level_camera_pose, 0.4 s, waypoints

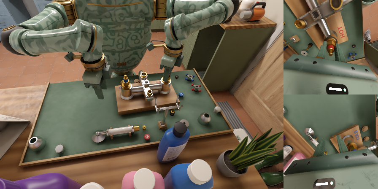R -135 403 356, 1 100 0, 8 0 100, 39. L 122 423 467, 0 100 0, 43 0 90, 26. Base. Camera 1440, 2 76 65, 100 -3 0
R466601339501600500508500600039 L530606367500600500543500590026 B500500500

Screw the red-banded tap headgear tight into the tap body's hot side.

R466601339501600499507501600039 L531606367501600500544500590039 B500500499
